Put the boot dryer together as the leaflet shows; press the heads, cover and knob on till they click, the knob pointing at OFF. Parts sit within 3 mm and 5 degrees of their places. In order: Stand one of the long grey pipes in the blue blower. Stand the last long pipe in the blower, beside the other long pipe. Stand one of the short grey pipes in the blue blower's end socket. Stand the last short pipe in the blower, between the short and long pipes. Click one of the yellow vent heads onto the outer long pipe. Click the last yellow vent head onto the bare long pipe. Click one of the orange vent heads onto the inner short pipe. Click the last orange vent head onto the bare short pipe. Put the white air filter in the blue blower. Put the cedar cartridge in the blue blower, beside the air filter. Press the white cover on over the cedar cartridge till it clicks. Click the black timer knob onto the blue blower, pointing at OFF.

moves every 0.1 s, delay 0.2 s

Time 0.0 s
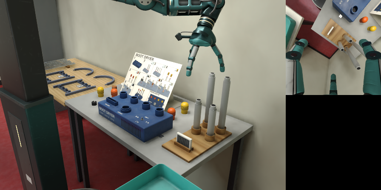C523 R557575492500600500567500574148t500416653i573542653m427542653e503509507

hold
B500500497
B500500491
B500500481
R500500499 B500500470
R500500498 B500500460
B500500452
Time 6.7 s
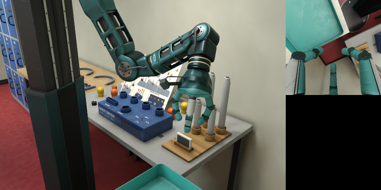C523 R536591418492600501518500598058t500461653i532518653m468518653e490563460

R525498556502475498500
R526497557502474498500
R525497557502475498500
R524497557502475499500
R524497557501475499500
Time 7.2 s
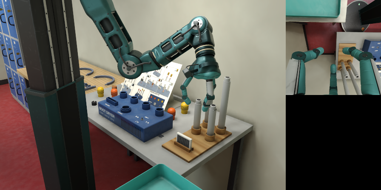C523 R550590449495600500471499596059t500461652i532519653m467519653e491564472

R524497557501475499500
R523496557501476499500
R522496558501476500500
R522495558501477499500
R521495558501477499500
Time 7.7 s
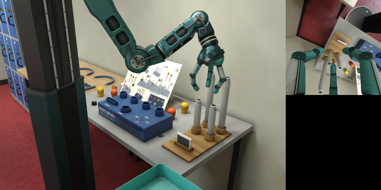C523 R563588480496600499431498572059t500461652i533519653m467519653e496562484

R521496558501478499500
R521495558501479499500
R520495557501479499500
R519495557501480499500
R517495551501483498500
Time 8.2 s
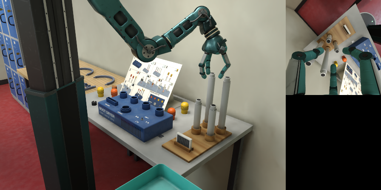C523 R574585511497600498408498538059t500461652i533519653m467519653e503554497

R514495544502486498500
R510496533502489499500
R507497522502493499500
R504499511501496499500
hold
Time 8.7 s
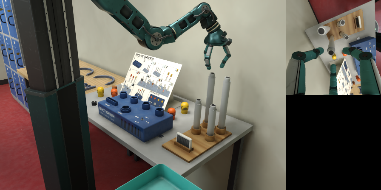C523 R581583533499600499401500515059t500461652i533519653m467519653e509546506

hold
hold
R500500500
R500501500t500503500i497498500m503498500
R500510500t500505500i495497500m505497500
R500520499t500505500
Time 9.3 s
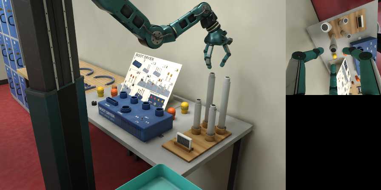C523 R582583534500600499401500514059t500461652i533519653m467519653e509546507

R500527499t500505500i495497500m505497500
R500529499501500500500t500505500i495497500m505497500
R500530499t500505500i495497500m505497500
R500527499t500505500i495497500m505497500
R500521499t500505500i495497500m505497500
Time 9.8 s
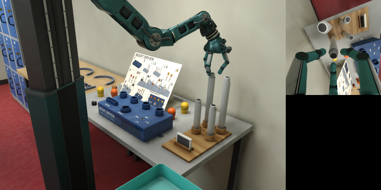C523 R582595533500600500401500513042t500470652i525514653m475514653e507548505

R500515500t500505500i495497500m505497500
R500508500t500505500i495497500m505497500
Rt500505500i495497500m505497500
Rt500507497i490494495m510494495
Rt500521489i473484482m527484482
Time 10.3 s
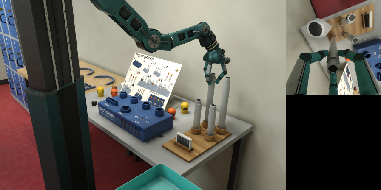C523 R582604533500600500401500514029t500476653i519511653m481511653e506549505

Rt500533479i460477465m540477465
Rt500535476i458476461m542476461
R500498500
R500488500i459477463
R499476500t500534478
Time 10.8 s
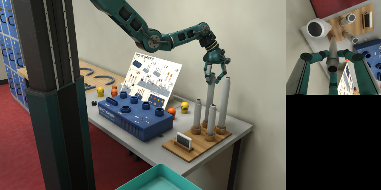C523 R582604533500600500401500514024t500479651i517510652m482510652e506549505

R497470500501499499500
R491470500501498499500
R479476499501496499500
R466482500500494500500
R453485501499492501500
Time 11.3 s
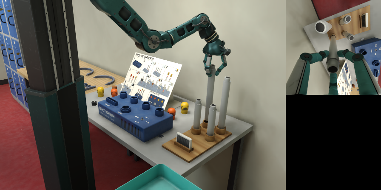C523 R579591533501600501401501511024t500479651i517510652m482510652e503552504

R444484502499491500500
R439485501499489499500
R438486501500488499500
R438486501500487498500
R440486501500487498500
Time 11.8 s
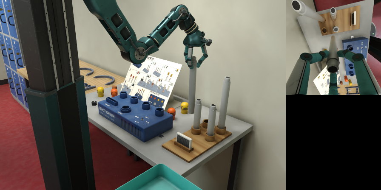C523 R555584534503600501400503497024t500479651i517510652m482510652e489561501

R446488501501487499500
R455491501500489501500
R468496501498492504500
R481499501497494506500
R492500501498497505500
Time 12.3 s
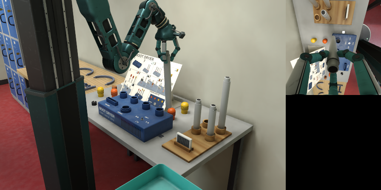C523 R523577534505600503404506473024t500479651i517510652m482510652e472569496

R498500501
hold
hold
hold
R499503500
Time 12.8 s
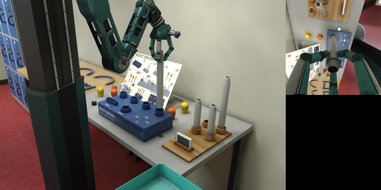C523 R520577535500600500405500469024t500479651i517510652m482510652e473568497

R499506499500500501500
R499509499
R500510499
R500511500
R500512500
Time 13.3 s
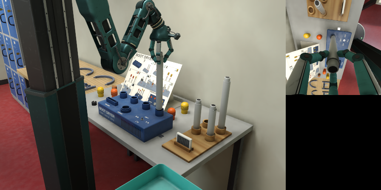C523 R520580534499600500405499469024t500479651i517510652m482510652e471569495

R499515500
R499517500
R500517500
R500517499
R500517499
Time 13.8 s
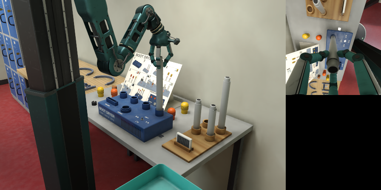C523 R520585534500600501405500469024t500479651i517510652m482510652e468570492

R499516499
R498516499
hold
R500511499
R500507499
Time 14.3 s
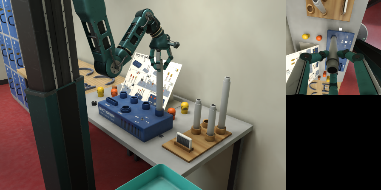C523 R520588535501600502405502470024t500479651i517510651m483510651e467571491

R499504499
R499502499
R499502499
hold
hold
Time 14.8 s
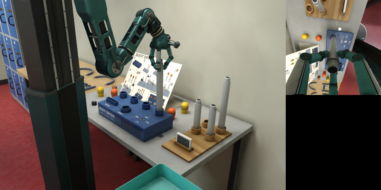C523 R520587535500600501405500470024t500479651i517510651m483510651e467571491

R499501499t500519491i476486485m524486485
Rt500499500i499500500m501500500
R500500500i501500500m499500500
Rt500499500i501500500
R500501500t500499500i501500500m499500500
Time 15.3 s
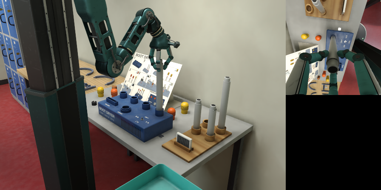C523 R520587534499600501405500469028t500476651i518511652m481511652e468571491

Rt500498500i501501500m499501500
Rt500490500i510506500m491505500
R500500500t500484501i514508500m486508500
R500491500t500489501m489506500
R500480500
R500471500501500500500
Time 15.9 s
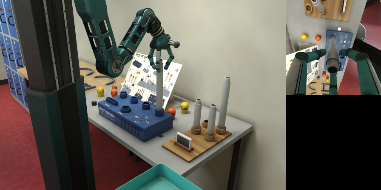C523 R519587534499600500405499469053t500463652i529517652m470517652e468570492

R501467500
R508470499503503500500
R518477499505507500500
R529486498503509500500
R540493496501509500500
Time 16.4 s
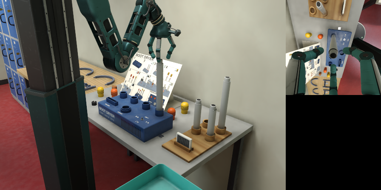C523 R521573534500600503404501471060t500461652i533519652m467519652e475567499

R549501493499508500500
R555507490497507500500
R558512488496506499500
R557514487496506499500
R556516487497505499500
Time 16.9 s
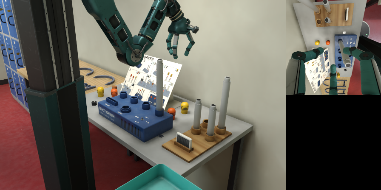C523 R543571532500600504401500486060t500461652i533519652m467519652e489561501

R556517487499505498500
R556518486499504498500
R555519486500503498500
R549519488500503499500
R542518489500503499500
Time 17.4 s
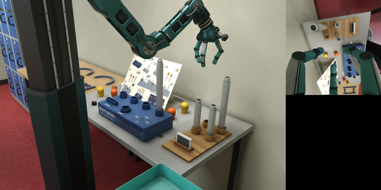C523 R573579524500600499400500495060t500461652i533519652m467519652e503553500

R531514492
R521511494501501499500
R512507497
hold
hold
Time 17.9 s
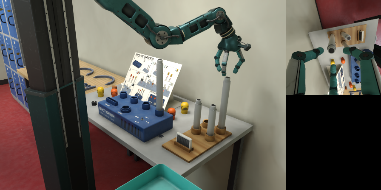C523 R594588518500600500400500500060t500461652i533519652m467519652e516543498

hold
hold
R500500500
R500504500t500504500i497498500m504498500
R500514500t500505500i496498500
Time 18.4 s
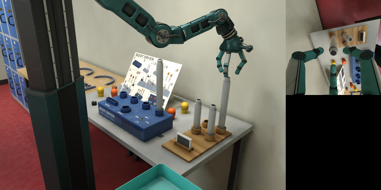C523 R595588518500600500400500500060t500461652i533519652m467519652e515543498

R500524500t500505500m504498500
R500530501500500501500t500505500i496498500m504498500
R500529501t500505500i496498500m504498500
R500523500t500505500i496498500m504498500
R499515500t500505500i496498500m504498500
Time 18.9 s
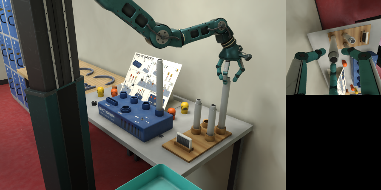C523 R595600519499600500400499500046t500469652i528516652m473516652e515543498

R499507500t500505500i496498500m504498500
Rt500505500i496498500m504498500
Rt500505500i496498500m504498500
Rt500505500i496498500m504498500
Rt500505500i496498500m504498500
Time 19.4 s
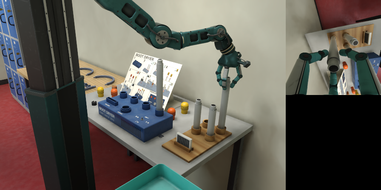C523 R594604519499600500400499500034t500476652i523513652m478513652e515544498

Rt500499500i501500500m504498500
Rt500504498i495497498m505497498
Rt500520490i476486487m522487487
Rt500529483i466480476m532482476
Rt500527484i467481477m531482477
R500495500t500526485m530483478
R500485500i468481478
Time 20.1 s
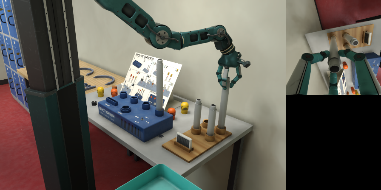C523 R595604519499600500400499500025t500481652i520512652m483510651e515544497

R499476500m530483479
R497470501501499498500
R491471504501498498500t500528484i466480476m532482477
R481477510501497499500t500531481i463478471m535480472
R470483516501495500500t500534478i460476466m538478467
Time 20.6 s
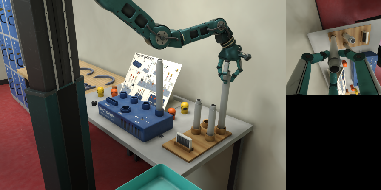C523 R594593519502600501400502499025t500481652i520512652m483510651e513546497

R460485522501493501500t500535476i458475463m539477465
R453484526500492502500i458475463
R449484528499491502500i459475463
R448486528499489502500
R447487528499488502500
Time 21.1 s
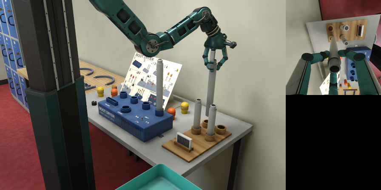C523 R574584530501600502401501487024t500481651i520511652m483510651e501555501

R446487528498488502500
R446488527497488502500
R445489526498487501500
R444490525498486501500
R443492522498486501500
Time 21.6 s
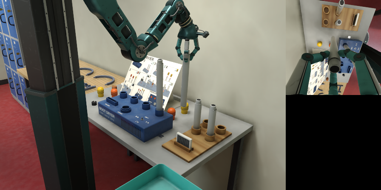C523 R546577544499600499406499466024t500481651i520511652m483510651e488560506

R442495517499487501500
R443498513500488501500
R449502508501489501500
R458505503502491501500
R470507500502494501500
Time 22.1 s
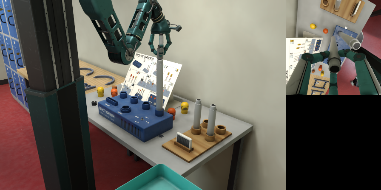C523 R515574554500600497417498444024t500481651i520511652m483510651e474565508

R482506499502497501500
R492504500i459475463
Ri459475463
Ri459475463
Ri459475463
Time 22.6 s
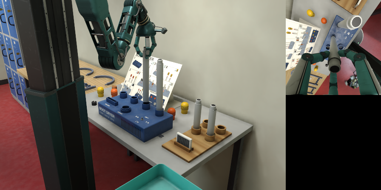C523 R504577554500600500421500438024t500481651i520511652m483510651e468567504

Ri459475463
Ri459475463
R500500500500500499500i459474463
R499502500499500499500i459474463
R499505500499500499500i459474463
R500509500499500499500i459474463
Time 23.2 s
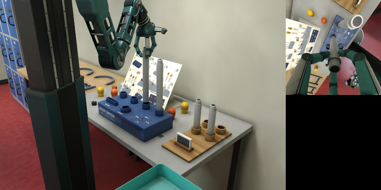C523 R504577554500600500421500438024t500481651i520511652m483510651e468567504

R500511500i459474463
R500511499i459474463
R500512499i459474463
R500515499i459474463m539478466
R499518499t501534477i459474463m539478466
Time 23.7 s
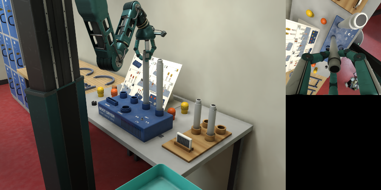C523 R504581554501600499421500438024t500481651i520511651m483510651e467568501

R500519500i459474463m539478466
R500518500i459474463m539478466
R500518499i459474463m539478466
R500516499i459474463m539478466
R499515498t500535476i459476465m539477465
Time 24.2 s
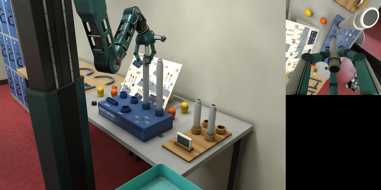C523 R504588554502600499421501438024t500481651i520511651m483510651e464570497

R500513499
R500509500
R500505500
R500502499
R500500499
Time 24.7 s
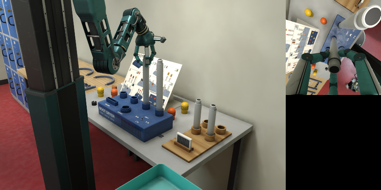C523 R504588554502600500421501438024t500481651i520511651m483510650e464570497

hold
hold
R500500499t500523488i472484482m527485482
R500499500t500504498i494497498m505497498
R500499500t500499500i500500501m499500500
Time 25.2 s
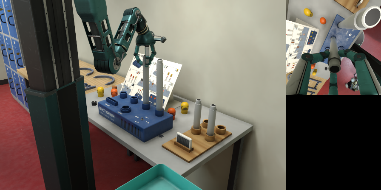C523 R504587554501600499421500438024t500481651i520511651m483510650e465570498

Rt500499500i501500500
Rt500499499i501500499m499500499
Rt500498499i501501499m499501499
Rt500492500i506503500m493504500
Rt500485501i513507500m487507501
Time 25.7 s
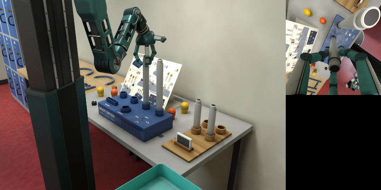C523 R504587554501600498421500438031t500477651i523513652m481511651e465570498

R500494500t500487501i511506501m488507502
R500483500i506503500
R500473500
R501466500501500501500t500499500
R506467501502502501500
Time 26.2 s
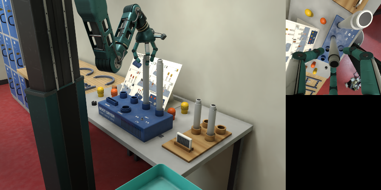C523 R504582554501600499421500438059t500463652i533519652m468519652e466569500

R515473502504504502500
R527483503504506502500
R537492502502506500500
R542501498500506499500
R543510493499506498500
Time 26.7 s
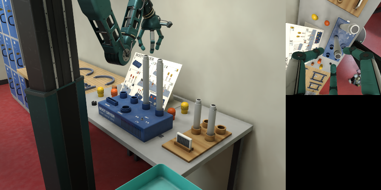C523 R514569555499600504417502444059t500462652i533519652m467519653e477563510

R542519487498507498500
R540529479498509499500
R539535473498512500500
R537539470498513500500
R535540469499513500500
